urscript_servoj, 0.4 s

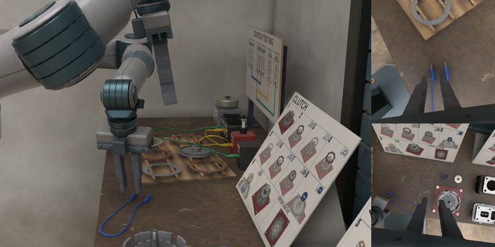R joints 122 63 -88 121 -71 104 -111, 476 -350 328, 17 -3 -99, -16 -99 0, 28. L joints 90 -5 -98 107 85 -97 173, 439 -93 43, 13 22 -97, 88 -48 0, 28. Torso joints 635. Base. Camera 232 -1372 561, 25 93 -26, 97 -26 1
servoj([2.1306, 1.1044, -1.5435, 2.1162, -1.2379, 1.8208, -1.9343]) # right
rq_move(200) # right
servoj([1.5621, -0.0794, -1.7180, 1.8628, 1.4801, -1.6905, 3.0133]) # left
rq_move(198) # left
set_torso([0.635])
set_base([0.000, 0.000, 0.0000])

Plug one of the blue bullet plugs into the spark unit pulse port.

servoj([2.1302, 1.1033, -1.5438, 2.1160, -1.2381, 1.8208, -1.9339]) # right
servoj([1.5341, -0.0581, -1.7414, 1.8651, 1.4452, -1.6665, 3.0083]) # left
